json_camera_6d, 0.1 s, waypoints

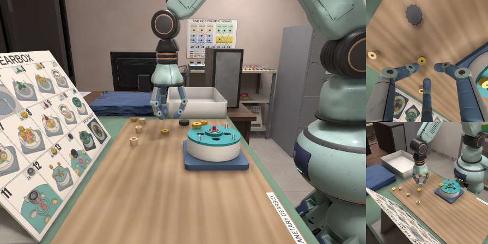R -47 -27 737, -1 95 31, 33 29 -90, 36, tips 0 -26 146, 22 13 146, -22 13 146. Base. Camera 288, 1 -95 -31
{"arm": {"position": [-0.047, -0.027, 0.737], "rotation": [0.945, -0.096, 0.313, 0.328, 0.293, -0.898], "gripper": 0.036, "thumb": [0.000, -0.026, 0.146], "index": [0.022, 0.013, 0.146], "middle": [-0.022, 0.013, 0.146]}, "base": [0.000, 0.000, 0.000]}

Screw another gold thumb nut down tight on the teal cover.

{"arm": {"position": [-0.050, -0.023, 0.742], "rotation": [0.863, -0.151, 0.482, 0.505, 0.272, -0.819], "gripper": 0.036, "thumb": [0.000, -0.026, 0.146], "index": [0.023, 0.013, 0.146], "middle": [-0.022, 0.013, 0.146]}, "base": [0.000, 0.000, 0.000]}
